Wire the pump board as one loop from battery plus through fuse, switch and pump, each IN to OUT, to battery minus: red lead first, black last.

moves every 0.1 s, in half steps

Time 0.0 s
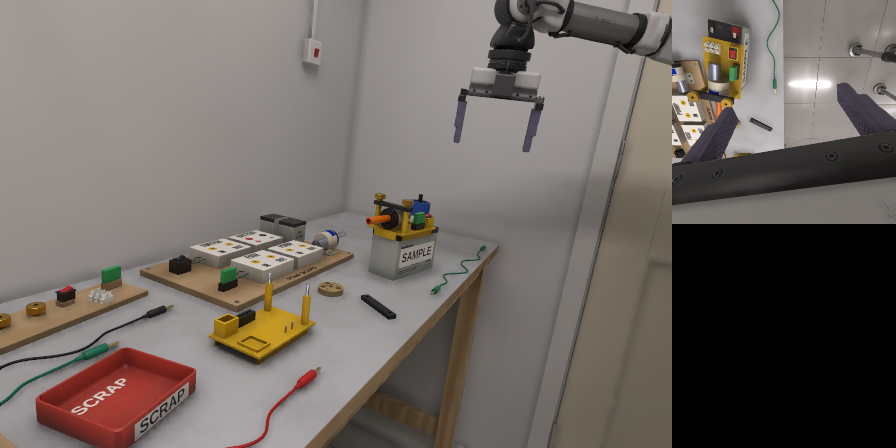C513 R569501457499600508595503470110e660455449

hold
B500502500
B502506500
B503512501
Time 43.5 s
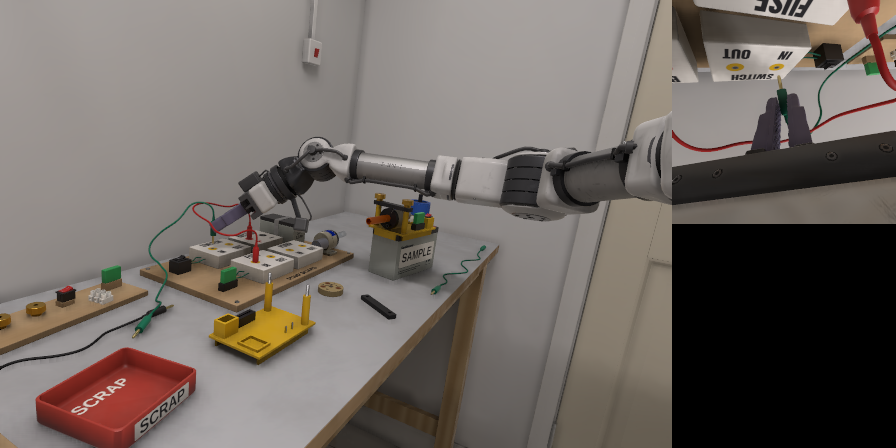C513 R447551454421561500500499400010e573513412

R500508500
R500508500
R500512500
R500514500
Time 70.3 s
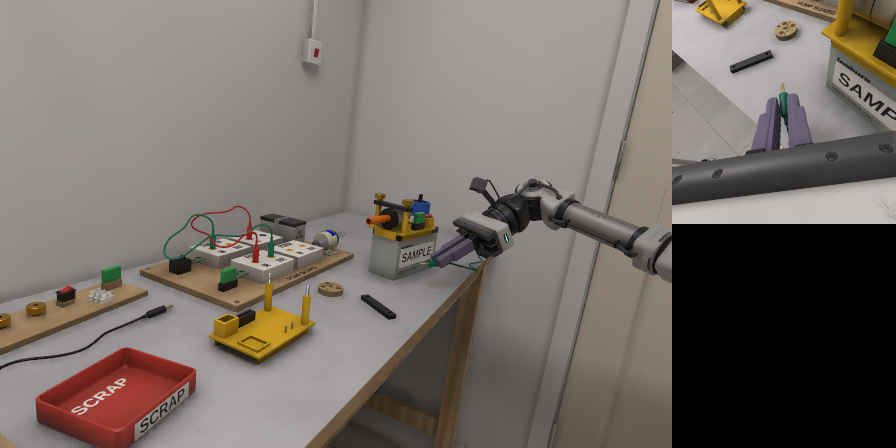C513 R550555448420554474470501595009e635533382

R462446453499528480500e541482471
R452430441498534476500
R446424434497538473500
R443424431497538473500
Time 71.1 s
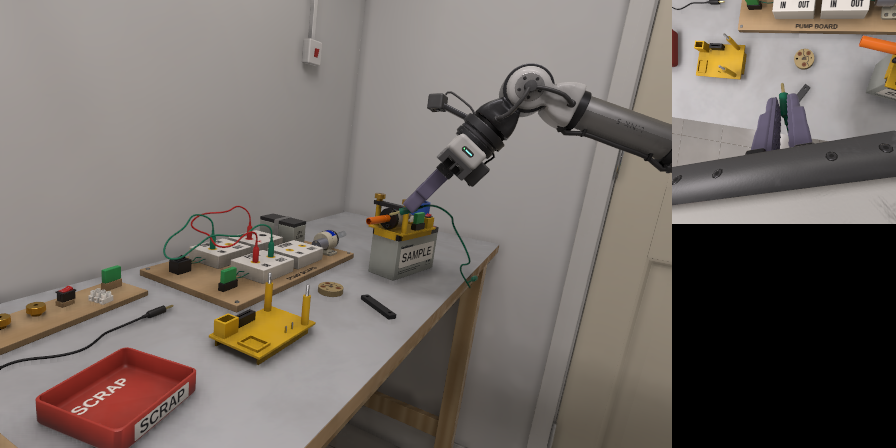C513 R528525420443581511525505597009e646504384

R446432424497538475500
R444432421498534478500
R443430419497526484500
R442436422497518490500
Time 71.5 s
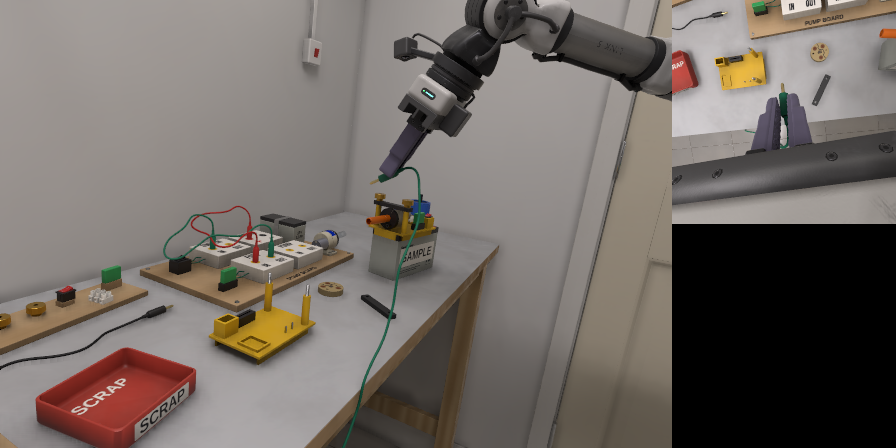C513 R516511404458588521545500589009e632478397

R438442433493514495500
R438460461488518498500e412458539
R445486503480528497500
R455512541472540496500
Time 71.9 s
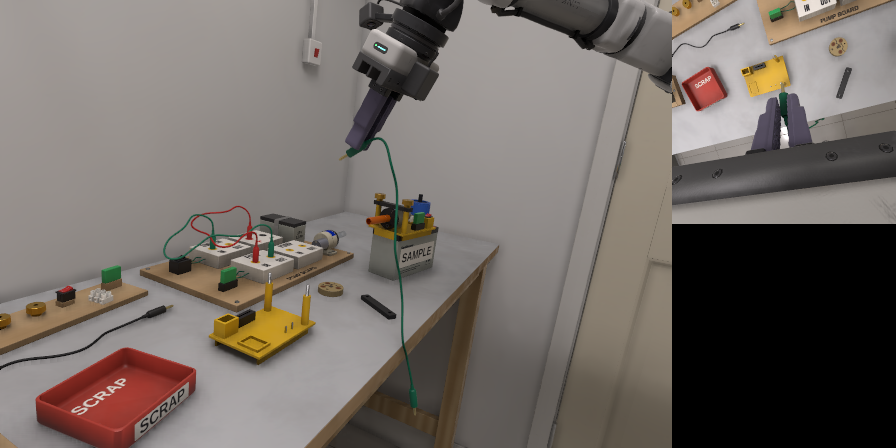C513 R505504397463591519557506582009e614467404

R464530567467548496500
R470538579465552497500
R472542584463554497500
R473542582464554495500
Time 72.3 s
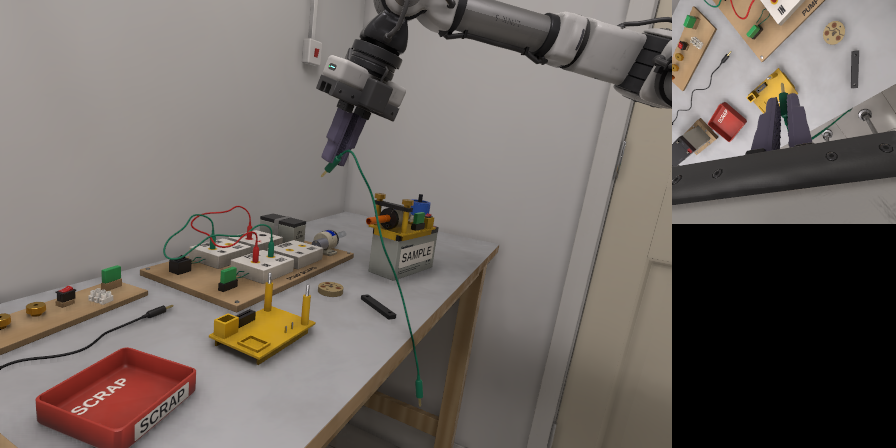C513 R498511413470595506582522553009e605469409

R473542582465554495500
R474542580465554495500
R476544581465554495500
R475546583465554495500
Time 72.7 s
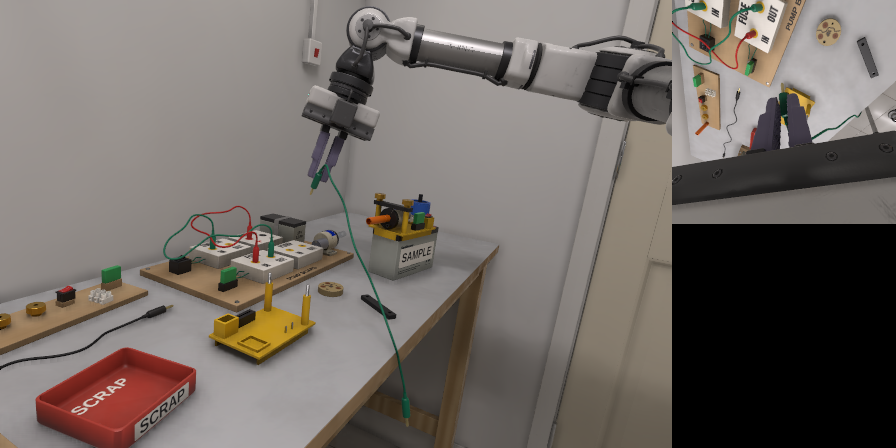C513 R492521432474596489596527505009e595475412

R474546580463554497500
R474546580463554497500
R476546581465554495500
R478546581465552495500
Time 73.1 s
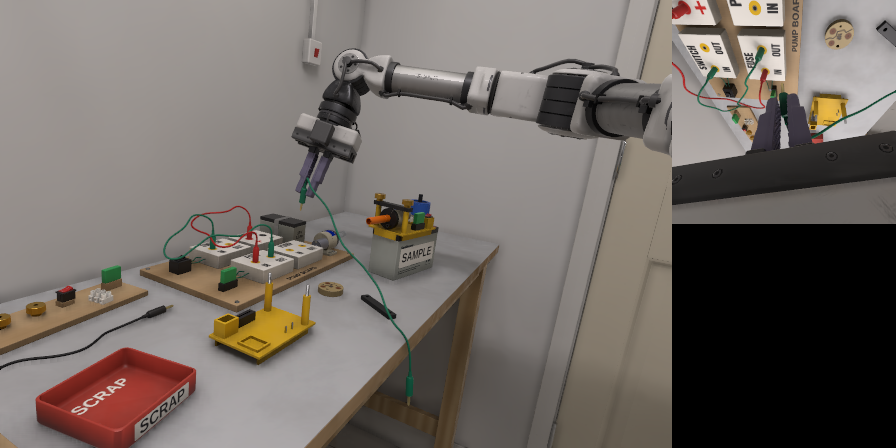C513 R487531448470592474591519462009e583483415

R478548579465552495500
R480550574467550496500
R483552562474542496500
R488552543484528498500
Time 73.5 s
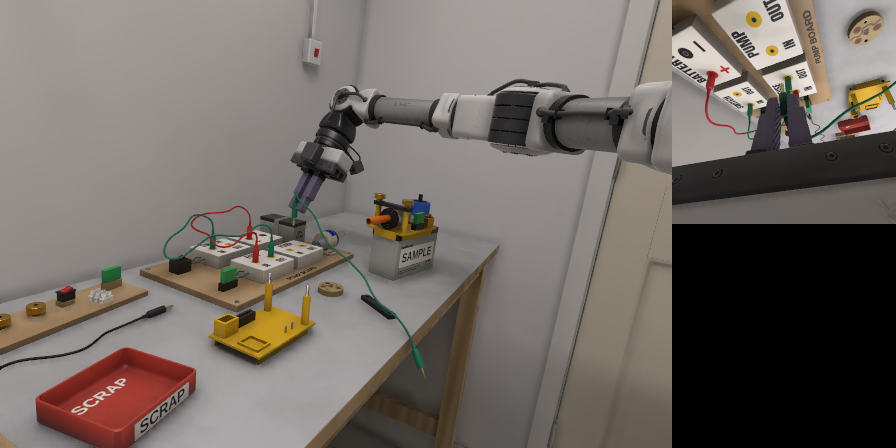C513 R483542462463586465574504432009e566491414

R493554523492516499500
R498546510
R499534504
R499518502
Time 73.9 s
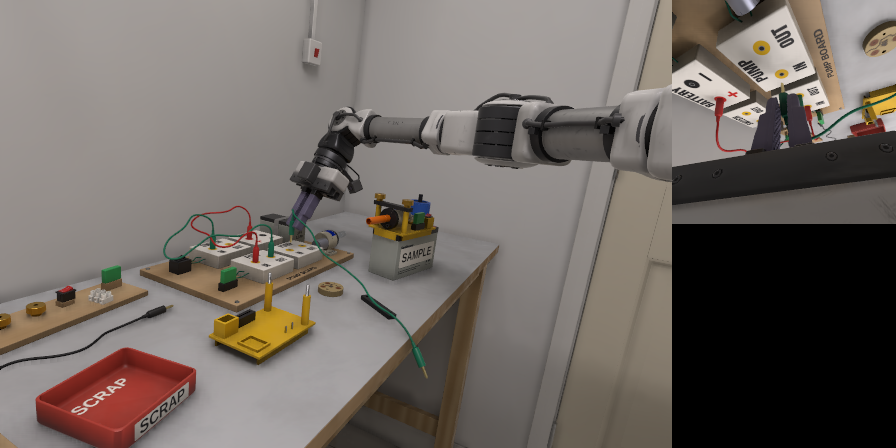C513 R482551464461585465570502429009e560496413

hold
hold
hold
hold
R501502498
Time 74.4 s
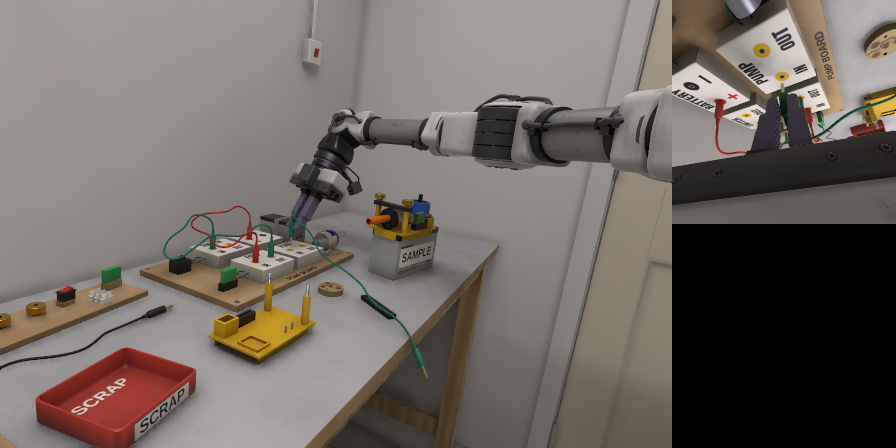C513 R482551464461585465570503429009e560496413

R501506498
R501508498
R498508499
R498510499
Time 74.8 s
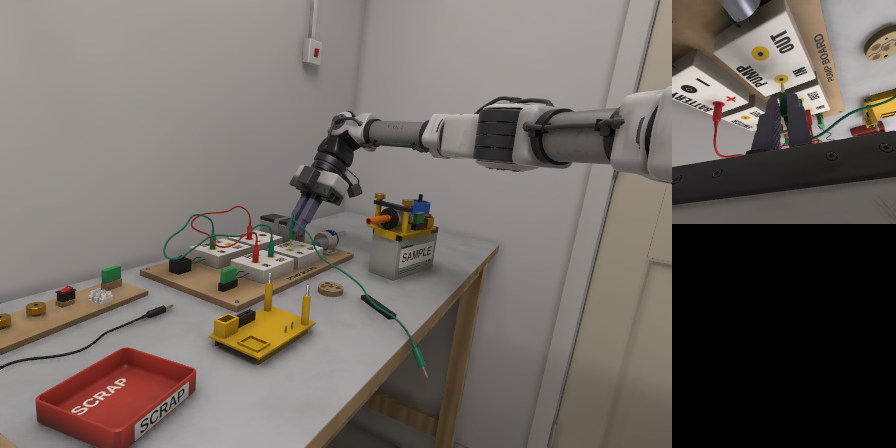C513 R483552464461585465570503429009e560497413

R500514500
R500516500
R500514500
hold
